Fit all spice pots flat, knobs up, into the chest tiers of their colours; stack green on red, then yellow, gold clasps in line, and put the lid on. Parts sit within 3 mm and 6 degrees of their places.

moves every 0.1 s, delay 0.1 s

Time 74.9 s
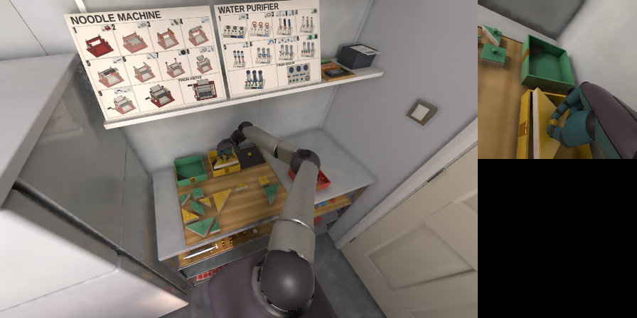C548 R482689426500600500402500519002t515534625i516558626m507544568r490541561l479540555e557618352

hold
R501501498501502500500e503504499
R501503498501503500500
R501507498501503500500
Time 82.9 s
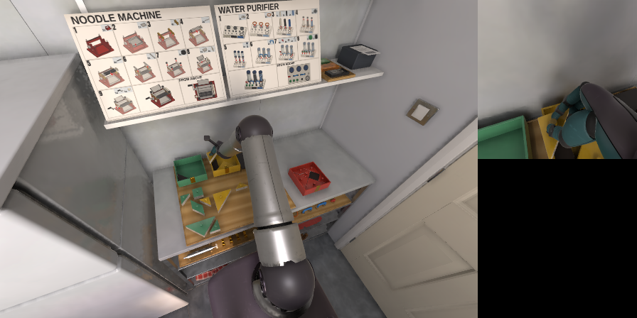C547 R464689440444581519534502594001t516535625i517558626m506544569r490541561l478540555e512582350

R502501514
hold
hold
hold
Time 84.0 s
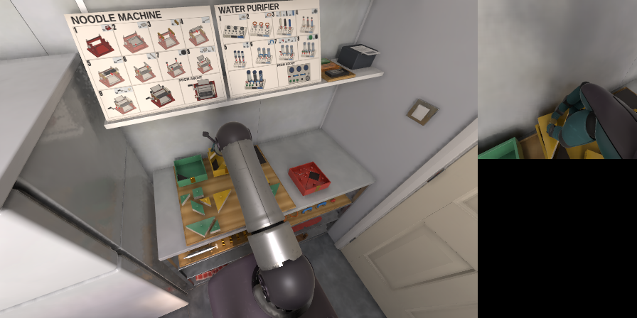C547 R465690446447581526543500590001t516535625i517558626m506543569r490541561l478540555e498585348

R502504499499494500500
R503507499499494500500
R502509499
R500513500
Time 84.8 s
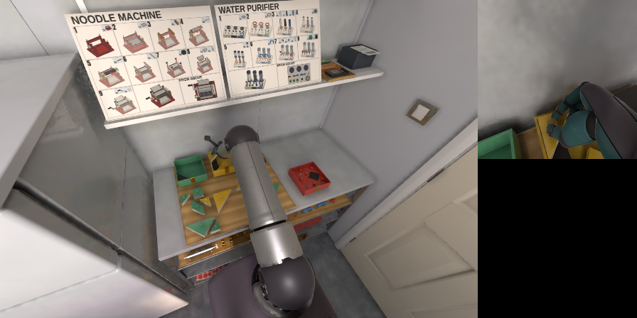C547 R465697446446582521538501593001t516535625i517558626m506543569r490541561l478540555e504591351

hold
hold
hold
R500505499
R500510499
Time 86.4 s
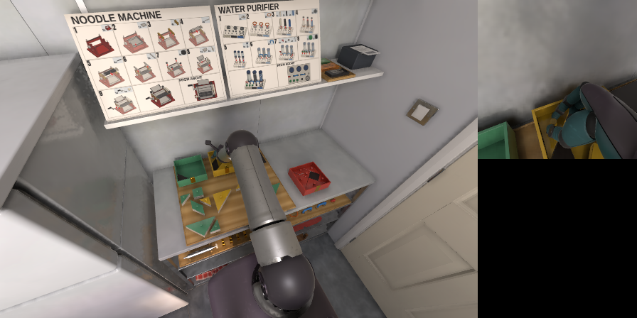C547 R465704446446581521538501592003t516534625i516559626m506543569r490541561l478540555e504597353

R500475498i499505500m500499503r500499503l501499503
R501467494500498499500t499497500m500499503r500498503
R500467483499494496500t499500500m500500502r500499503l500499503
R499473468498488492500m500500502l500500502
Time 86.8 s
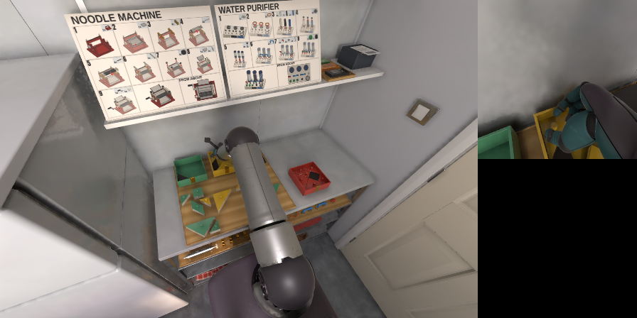C548 R465699445446581521538501593012t516527625i516566626m506543571r491541563l479540557e504591352

R496484449497482488500m500501502
R495494433496476484500r500500501
R494501423497473481500
R494504419498471480500
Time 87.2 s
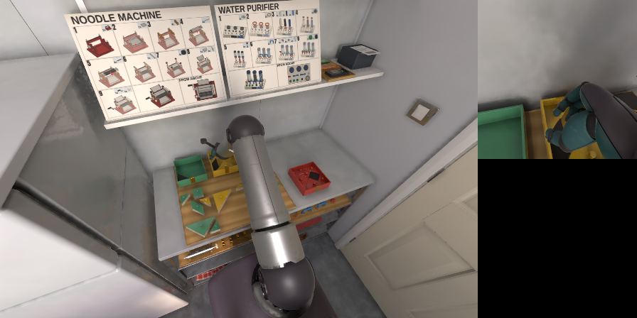C547 R464691431454588510521500598012t515528625i516566626m506543574r491540565l479539559e506578347

R493505417500470480500
R493505417502470480500
R493506416503470480500
R494507418505471481500
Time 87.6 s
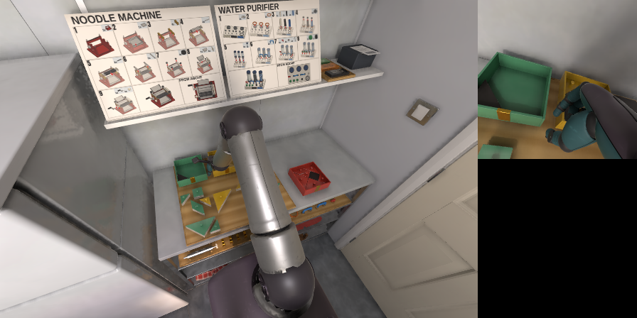C547 R462693407472596498492500600012t515528625i516566626m506543574r491540566l479539559e502567339

R495510427505475483500e455489465
R497513440505480487500e457497470
R498515460504486491500e467505481
R500515477e479509493
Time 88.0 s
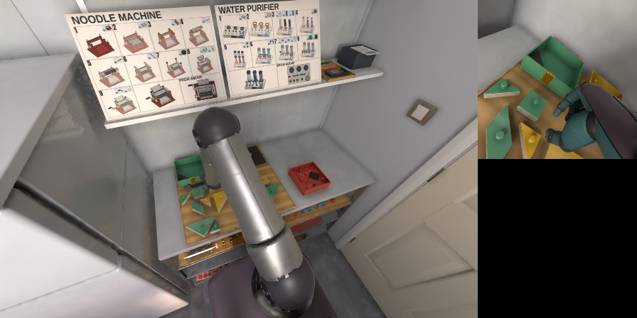C547 R460697378495600498458500591012t515528625i516566626m506543574r491540566l479539559e488562328

hold
R501505496
hold
hold
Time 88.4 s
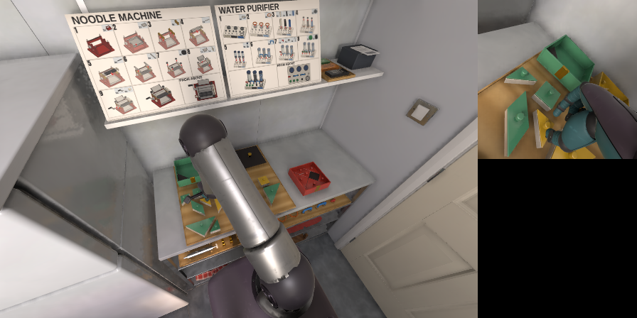C547 R460701373500600500452500588012t515528625i516566626m506543574r491540566l479539559e482564326

hold
hold
R501509500t500507500i500494500
R501517500500499500500
R501518500t500507500i500493500
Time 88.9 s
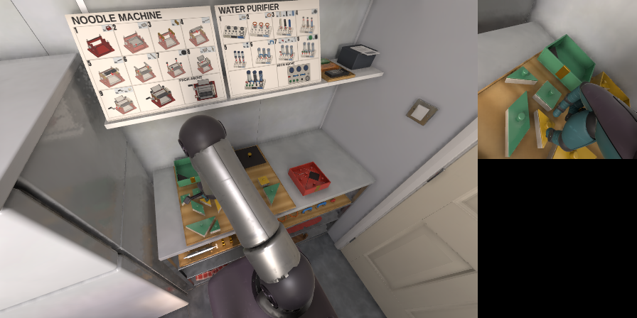C547 R460702373500600500452500588008t515531625i516563626m506543574r491540566l479539559e482565327

R501511500t500506500i500493500
R501504499500500500500t500501500i501494500
Rt500503499i500496499
Rt501506498i501494498m500500498r499501498l500500499
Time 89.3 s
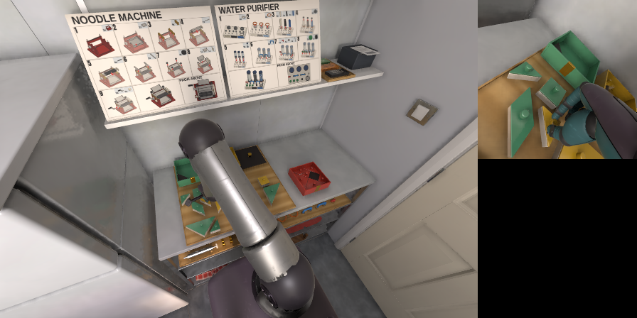C547 R460706373500600500452500587002t515534625i516558627m506544574r491540566l479539559e480569329

Rt501507498i501495498m500500497r500500497l500500497
Rm500500497
Rm500500497r500500497
Rm500500497l500501498
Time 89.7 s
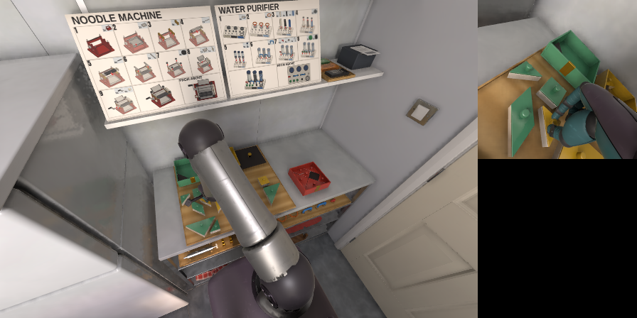C547 R460706373500600500452500588001t515535625i516558626m506544571r490540563l479539557e480569329

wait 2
R501499500
R501494500
R502487500
R502473501500501500500
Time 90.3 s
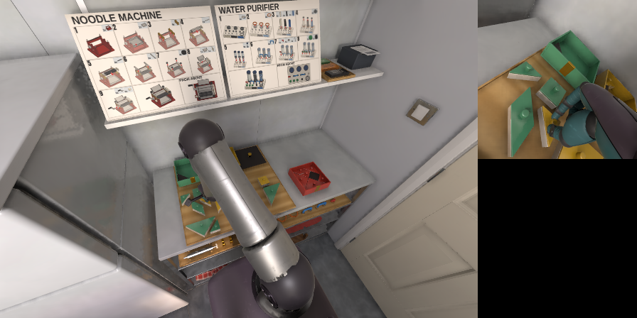C547 R460705373500600500452500588001t515535625i516558626m506544569r490540561l478540555e480569329

R503463504500502500500
R504458517500506500500r500501499
R508461532500512500500
R512472553500520500500
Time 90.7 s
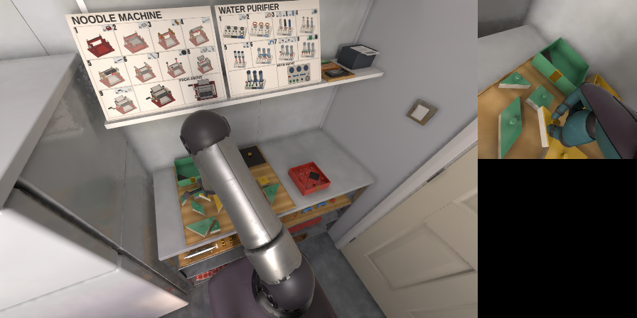C547 R460694376500600500455500589001t515535625i516558626m506544569r490541561l478540555e484561324

R515483569500525500500
R517491579500529500500
R518495583500530500500
R518496584501531500500
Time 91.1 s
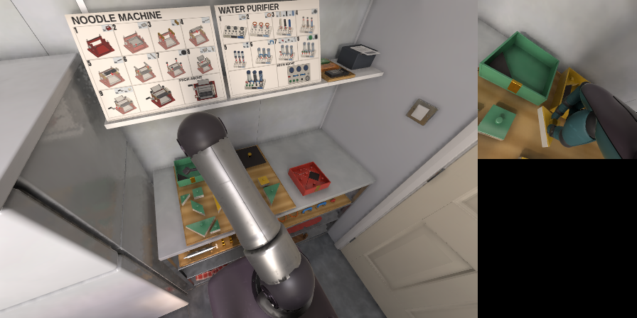C547 R465689395500600499478501598001t515535625i516558626m506544569r490541560l478540555e482562324

R518497584501531500500
R516498579501529500500
R513500569501526500500
R510503550501519500500
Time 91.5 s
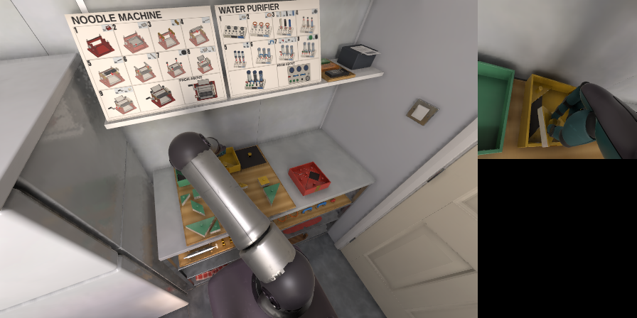C547 R472688426500600499517501598001t515535625i516558626m506544569r490541560l478540555e472578328

R507505530501512499500
R504503514
hold
hold
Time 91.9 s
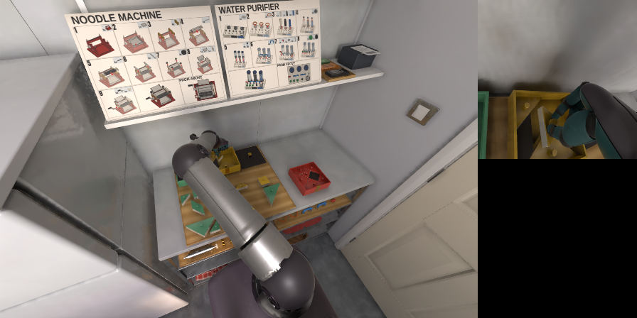C547 R474689437500600499531501595001t515535625i516558626m506544569r490541560l478540555e470592333

R502500500501500500500
hold
hold
hold
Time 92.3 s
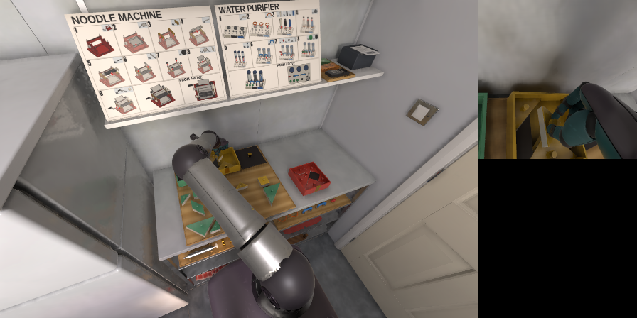C547 R474689437500600500531500595001t515535625i516558626m506544569r490541560l478540555e470592333

R501501499500501500500
R501504498
R501508498
R501511499500501500500
R501515500
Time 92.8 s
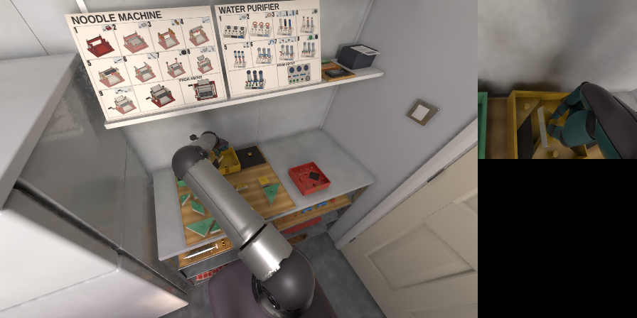C547 R474691437500600500532500595001t515535625i516558626m506544569r490541560l478540555e469594333

R501517500
R501518499
R501518499
R501517498
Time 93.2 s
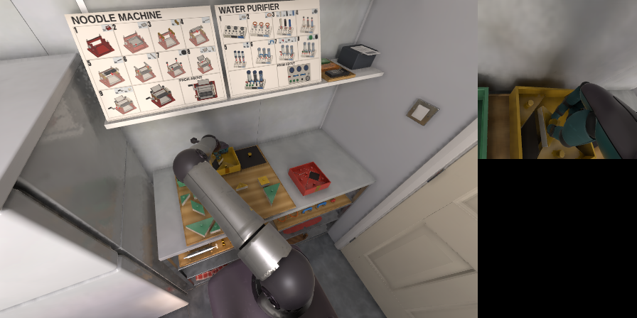C547 R474696437501600500533500594001t515535625i516558626m506544569r490541560l478540555e469598334

R501517497
R501513497
R501510497
hold
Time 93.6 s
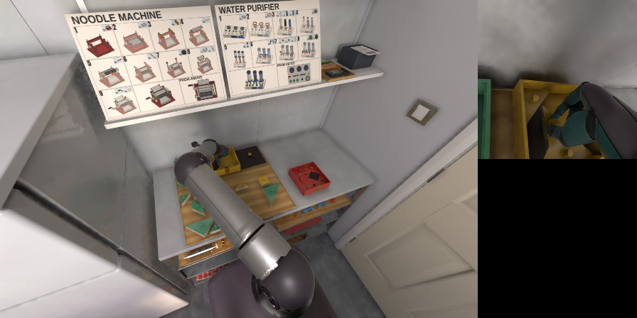C547 R474702436501600500533500594001t515535625i516558626m506544569r490541560l478540555e468602335

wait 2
R501500499t501504499i500496499
Rt500501500i500499500
R501501500t500499500i500501500
R501500500t500497500i500503500
R502495499t500495500i500505500
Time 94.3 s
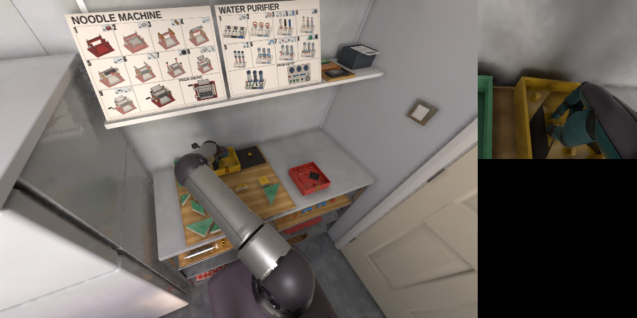C547 R473704436501600500533500594002t515534625i516559626m506544569r490541560l478540555e468603335

R501488499t500492499i499510499m500500502r500500502l500500502
R501475498t500495499i499507499r500499503l501499503
R501466494i499503499m500500502
R503467481m500500502r500499503l500499502
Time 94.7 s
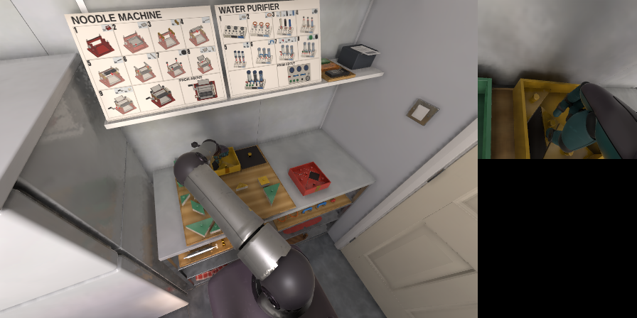C547 R473700436500600500533500594012t515528624i515566625m506544570r490541562l478540557e468600334

R505475466500499500500m500500502
R507488446m500500502r500500502l500500501
R508498431499498500500m500500502
R509504421499498500500i500499500m500500502
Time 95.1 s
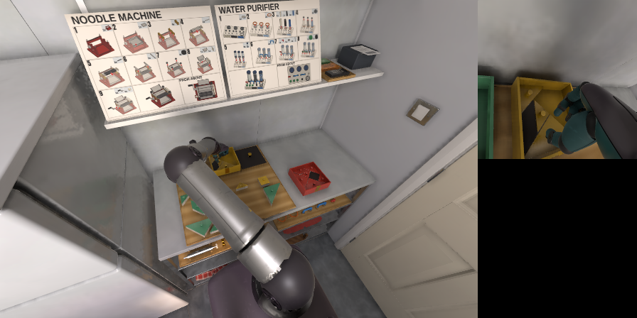C547 R474692429500600500532500595013t515527624i515567625m506544572r490540565l478539559e466588327

R510506417500498500500l500500501
R510507416500498500500
R509509418
R509512427499498500500
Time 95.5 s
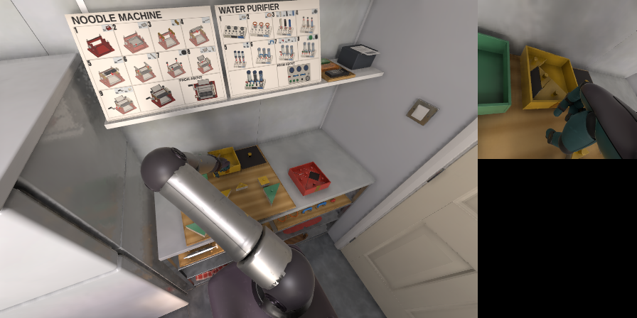C547 R476693400500600501530499595013t515527624i515566625m506543574r490540566l478539560e461577313

R507515440
R506516461
R504515478
R502511491
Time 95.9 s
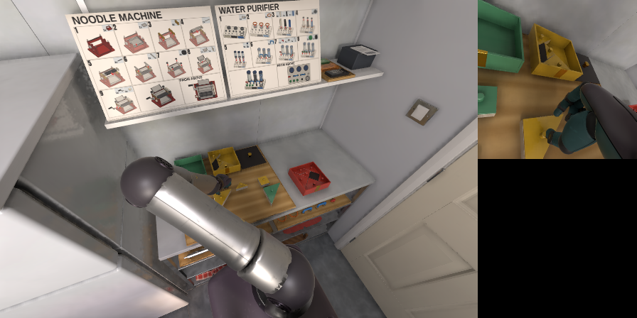C547 R478697380500600500528500596012t515527624i515566625m506543574r490540566l478539560e457574304

hold
hold
hold
hold
R502508499t500504500i500496500
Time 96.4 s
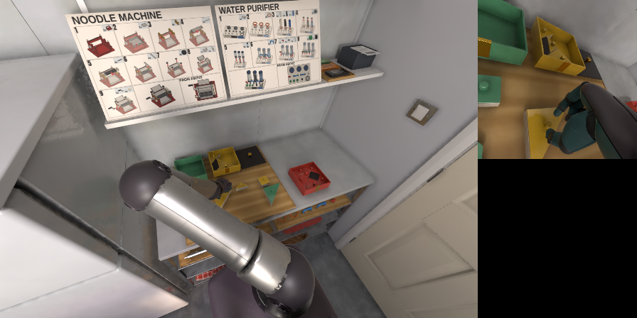C547 R479701377500600500528500596012t515527624i515566625m506543574r490540566l478539560e456576304

R502516499
R502517499i500496500
R501511500t500503500i500495500
Rt500503500
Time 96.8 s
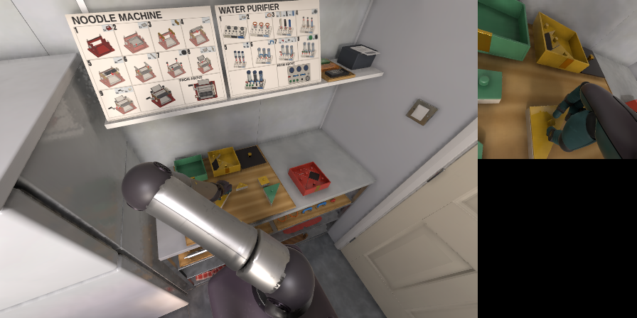C547 R479705377500600500528500596007t515531624i515562625m506543574r490540566l478539560e455579306

R501501499i501495500
Rt500503500i501495500
R501500499t500499500i501495500
Rt500502500i500497499l501500499
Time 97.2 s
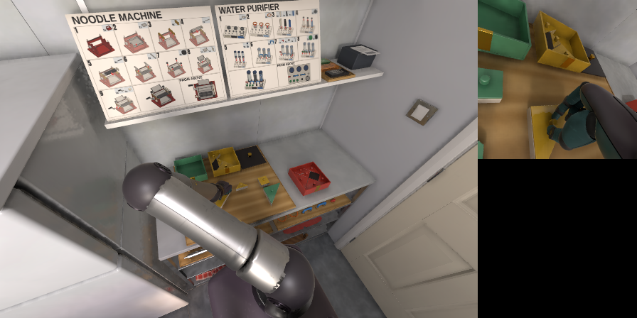C547 R479706377500600500528500596002t515533624i516558626m506543574r490540566l478539560e455580306

Rt500503499i500496498m500500497r500501498l501500498
Rt501506499i501495498r500500497l501500497
Ri501495499m500500497
Rm500500497r500500497l500500498
R501499500l500501498
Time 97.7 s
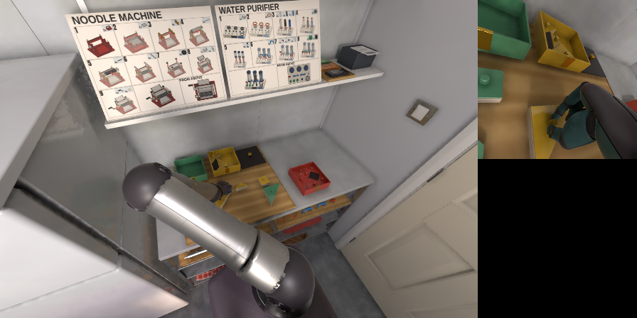C547 R479706377500600500528500596001t515534624i516557626m506544571r490540563l479539557e455580306

R501494500t500504499m500500498
R501487500
R502474501501499501500
R502463505501498501500
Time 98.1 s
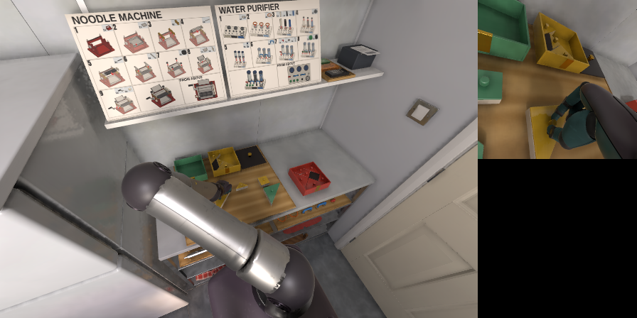C547 R479705377500600500528500596002t515534624i516557626m506544569r490540561l479540555e455579305

R505458518500494501500
R508461534500489500500
R511472554499482500500
R513483568500478500500
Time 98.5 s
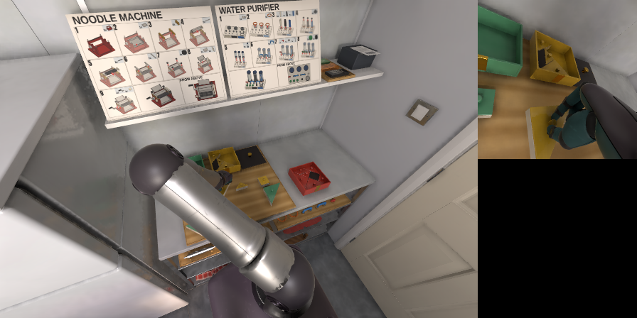C547 R480691384500600500520500598002t515534624i516557626m506544569r490540561l479540555e463568307

R514490576500475500500
R515493579501474501500
R515495579501474501500
R515495579501474501500
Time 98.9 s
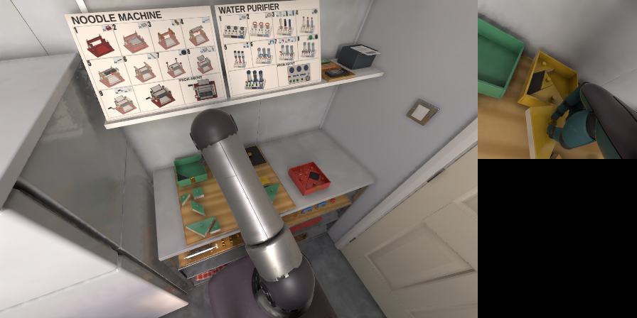C547 R484689408501600499492501600002t515534624i516557626m506544569r490540561l479540555e488563329

R515496577501475501500
R515497574501476501500
R514498561501481502500e582557533
R511500543501487502500e554548521
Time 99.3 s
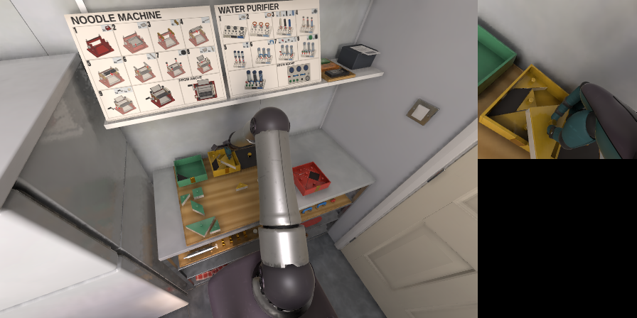C547 R488689430501600499466502594002t515534624i516557626m506544569r490540561l479540555e521574347

R507502523501493502500e531533512
R502502509
hold
hold
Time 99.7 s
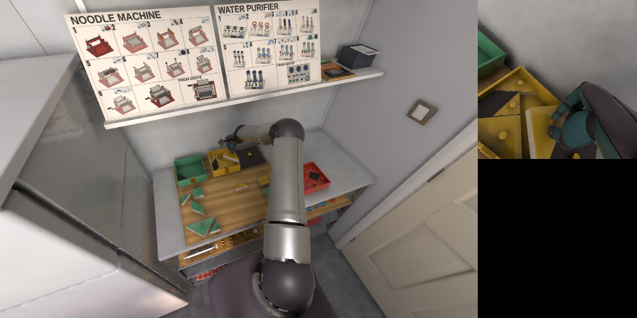C548 R491689441500600500455500589002t515534624i516557626m506544569r490540561l479540555e536586352

Rt501505499r499501499
hold
hold
hold
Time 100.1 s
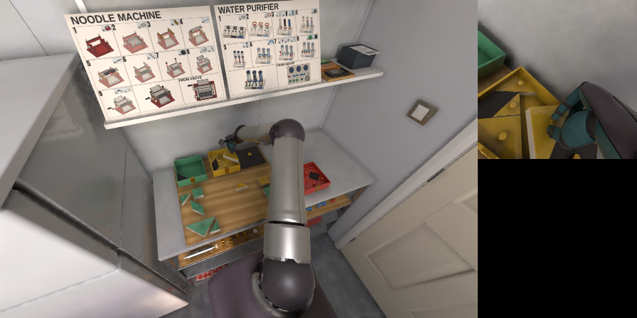C548 R491689442500600500455500589002t515534624i516557626m506544569r490541561l479540555e536586352

hold
hold
hold
R499500499501502499500
R499502500501503499500
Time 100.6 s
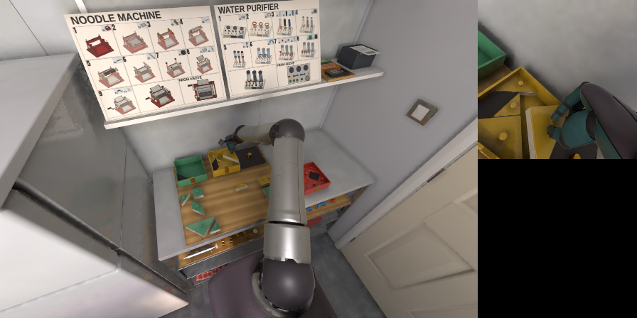C548 R491689442500600500455500589002t515534625i516557626m506544569r490541561l479540555e536587352

R499506499
R500510499501501499500
R501515500
R502517502
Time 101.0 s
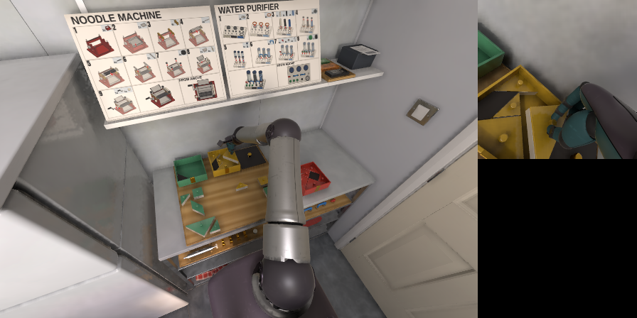C547 R490691442501600501458500591002t515534625i516557626m506544569r490541561l479540555e533587353

R502518502
R501517500
R501517498
R501516497
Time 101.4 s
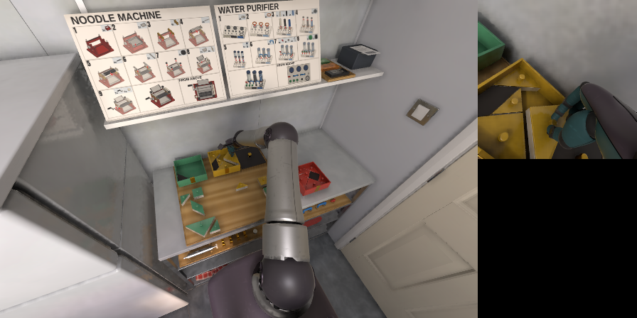C548 R491697443501600501458500591002t515534625i516557626m506544569r490541561l479540555e533591354

R501513498
R500509497
R500504498
R500501498
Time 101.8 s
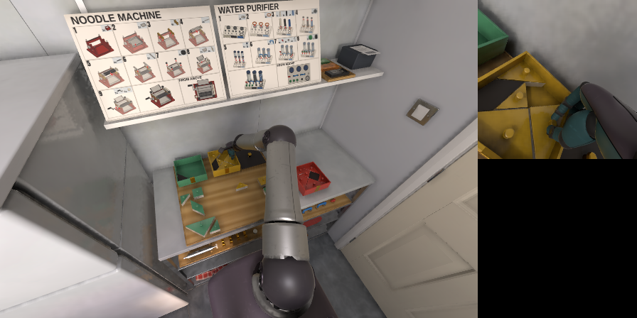C548 R491703442501600501458500591002t515533625i516556626m506544569r490541561l479540555e532594355

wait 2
R501500499t501504499i500497499
Rt500501500i500499500
Rt500499500i500501500
Rt500497500i500503500
R500495499t500495500i500505500
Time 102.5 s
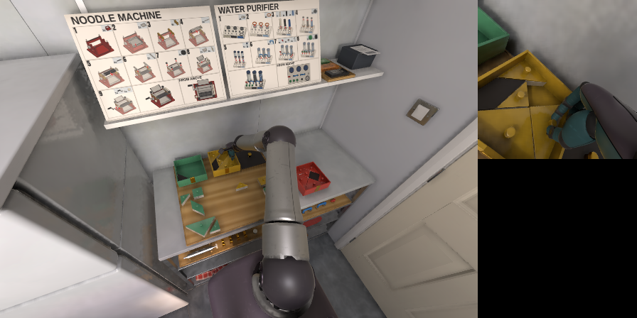C547 R491703442501600501458499591003t515533625i516557626m506544569r490541561l479540555e532595355

R500487499t500493499i499510499m500500502r500500502l500500502
R501475498t500497500i499507500r500499503
R505467496500500501500m500500502
R515469487499501502500t500501500m500500502r500499503l500500502
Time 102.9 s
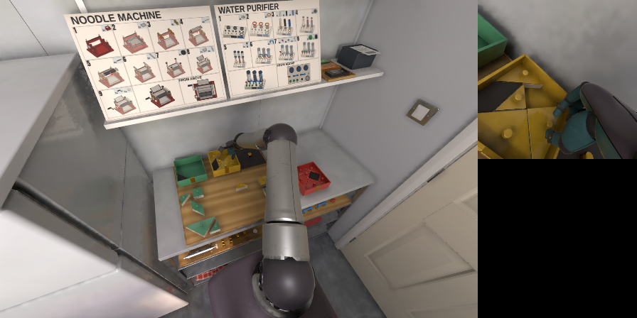C548 R491699442501600501458499591013t515527624i515566626m506544570r490540563l478540557e532592355

R527476478498501503500m500500502r500500502
R543488465497502505500m500500502r500500502
R554497456496502507500m500500502l500499501
R562504450496503508500i500499499m500500502
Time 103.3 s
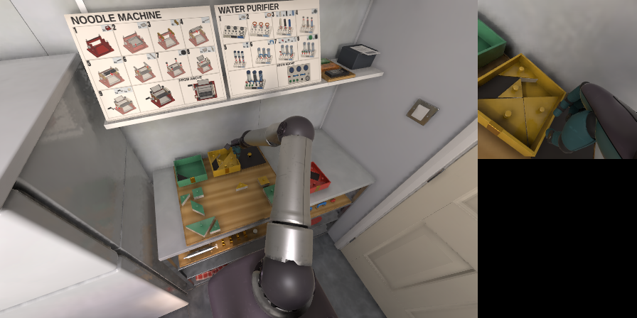C547 R501692434497600499459500591012t515528624i515566626m507544573r490540565l478540559e541583350

R564507448496502509500l501499501
R564508447496502509500
R563509448496502508500
R555511454497502507500
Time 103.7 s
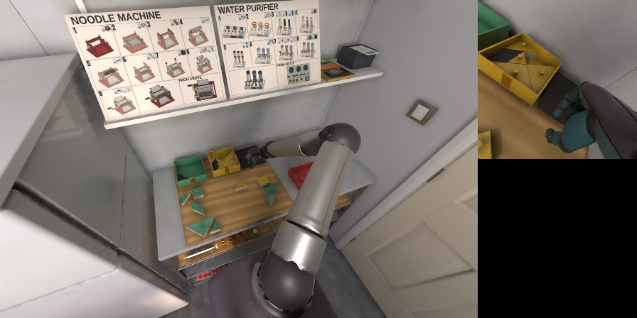C547 R519694419489599496461500592012t515528624i515565625m507543574r490540566l479539560e566581340

R545515462497502506500
R529517474
R516515485
R506510494500500501500
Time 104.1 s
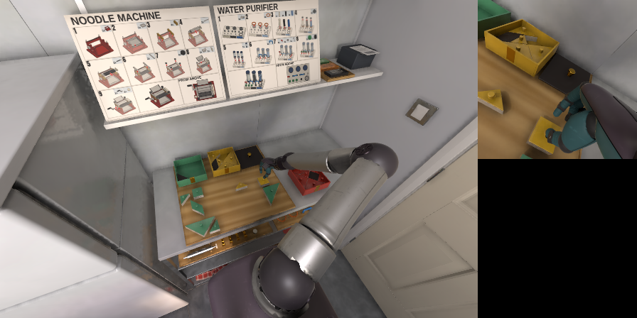C547 R534698405482598493464500593012t515528624i515565625m507543574r490540566l479539560e586587327

hold
hold
hold
R500499498
hold
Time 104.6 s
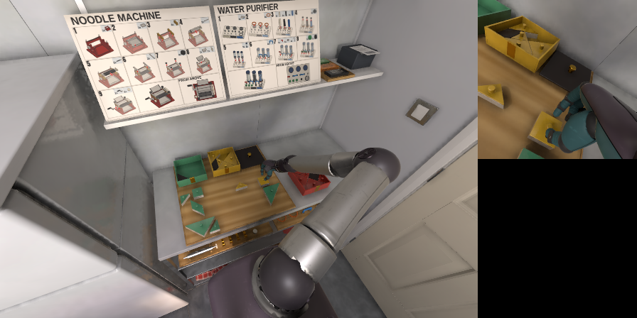C547 R536701404481598493464500593012t515528624i515565625m507543574r490540566l479539560e588590326

R500504498t500505500i500497500
R500513498499500500500
R499517498i500497500
R499514499t500504500i500496500
Rt500504500
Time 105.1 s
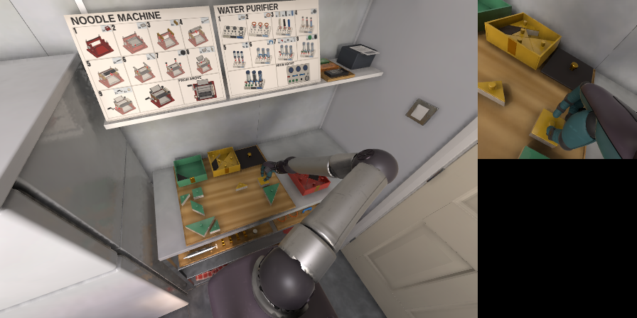C547 R536704403481598492464501593006t515532624i516563625m507543574r490540566l479539560e589593327

R500502499t499504500i500496500
Rt499505500i500496500
R500500499t500501500i500499500
Rt501504499i501496499m500500499r500500499l500500499
